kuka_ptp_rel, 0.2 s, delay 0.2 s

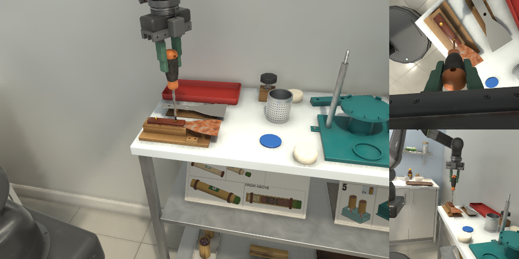R joints 7 28 83 0 69 -74, 529 -119 216, 1 0 -100, 92 -39 0, 31. Torso joints 489. Base. Camera -61 -446 492, 74 34 -58, 39 -92 -5

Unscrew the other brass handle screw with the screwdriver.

PTP_REL {A1 0.01, A2 0.16, A3 -0.25, A4 -0.02, A5 0.11, A6 -23.98}
GRIP(0.0)
